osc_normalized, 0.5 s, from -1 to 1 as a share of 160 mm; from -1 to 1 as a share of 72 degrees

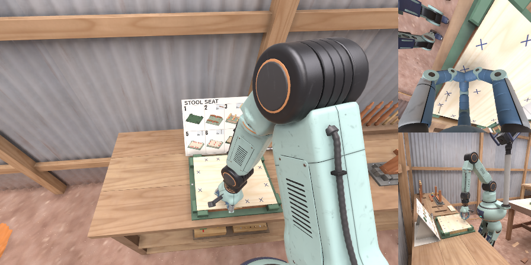R 304 65 842, 2 0 -100, 100 0 2, 0, tips 0 -5 132, 6 3 132, -7 3 132. Base. Head -5 48. Camera 48 203 1563, 67 -6 -74, -9 -100 0

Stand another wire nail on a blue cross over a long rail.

[0.007, 0.012, -0.050, 0.002, 0.008, 0.000, 0.91, 0.000, 0.000, 0.000, 0.000, 0.000, 0.000, 0.000, 0.000, 0.000, 0.000, 0.000, 0.000, 0.000, 0.000]
